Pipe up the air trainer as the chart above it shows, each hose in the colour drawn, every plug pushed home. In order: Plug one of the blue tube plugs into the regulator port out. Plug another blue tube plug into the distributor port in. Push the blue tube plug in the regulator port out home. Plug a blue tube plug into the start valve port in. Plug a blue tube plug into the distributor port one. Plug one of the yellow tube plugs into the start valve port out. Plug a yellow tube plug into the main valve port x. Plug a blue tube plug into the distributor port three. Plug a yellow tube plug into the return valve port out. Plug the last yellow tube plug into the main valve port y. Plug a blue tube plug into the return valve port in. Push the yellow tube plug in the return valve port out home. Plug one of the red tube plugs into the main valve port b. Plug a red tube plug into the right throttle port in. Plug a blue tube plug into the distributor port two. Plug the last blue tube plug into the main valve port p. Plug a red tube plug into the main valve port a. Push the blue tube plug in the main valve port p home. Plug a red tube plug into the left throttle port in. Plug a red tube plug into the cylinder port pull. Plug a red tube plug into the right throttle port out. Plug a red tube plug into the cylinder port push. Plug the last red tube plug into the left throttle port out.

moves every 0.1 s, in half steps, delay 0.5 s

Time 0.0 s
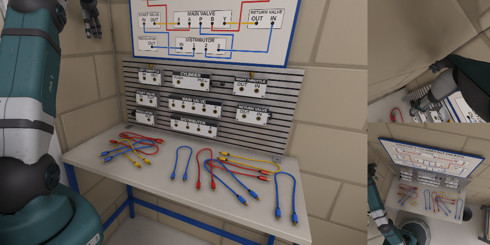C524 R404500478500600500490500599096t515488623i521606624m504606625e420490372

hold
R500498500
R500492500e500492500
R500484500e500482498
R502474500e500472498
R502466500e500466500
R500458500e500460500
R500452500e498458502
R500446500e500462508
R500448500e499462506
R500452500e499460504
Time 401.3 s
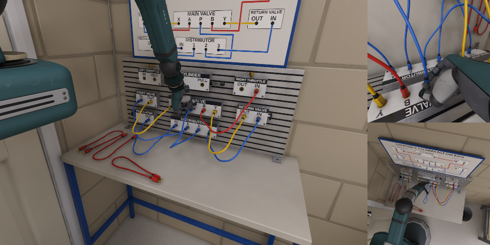C524 R510573458577550541439577520002t521533607i519556608m506546562e463450392

hold
hold
hold
R509496515
R506498511
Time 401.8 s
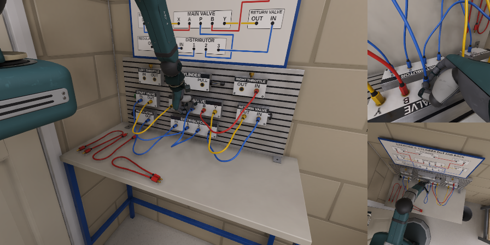C524 R511573460576550541439577520002t522533607i519556607m506546562e463451392

R505498507
R503500504
R502500500
R499500496
hold
Rt498519488i504484489
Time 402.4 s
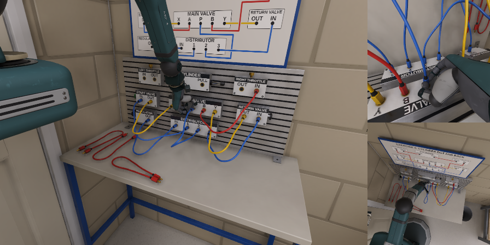C524 R511573460577549541440577520002t523533607i519556607m506546562e463451392

hold
Rt498520487i504482488
Rt499517490i503485491
Rt499506497i501495497
Rt500499500i500501500
Rt500496501i499503500
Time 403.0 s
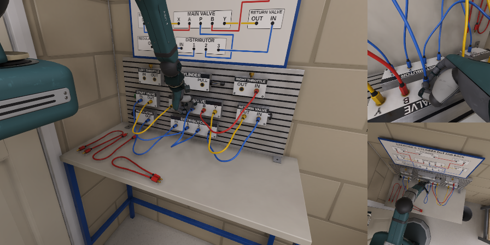C524 R511573459577549541440577520002t522534608i518556608m506546562e463451392

Rt500494501i499505500
Rt498495500i499507499m500499505
Rt497499498i500505499m500499506
Rt497502498m500500506
R500500498t498502499m500500506
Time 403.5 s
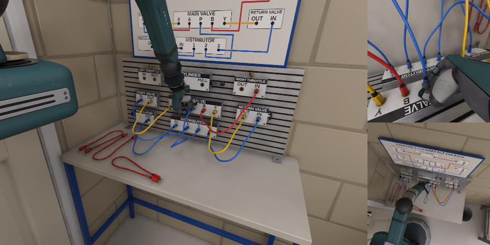C524 R511573459577549541440577520004t522533608i518557608m506546562e463451392

R488494492m500499505
R476486484500498500500t499499500i500501500m500499504
R467484468i499501500m500499503
R464486452500498500500t499498499i499502500
R462488442t499498500
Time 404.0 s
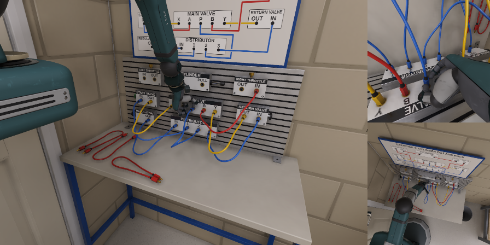C524 R511574459577549541440577520010t519530607i518564607m506545569e463451392

R464490444
R479494465
R493498487
hold
hold
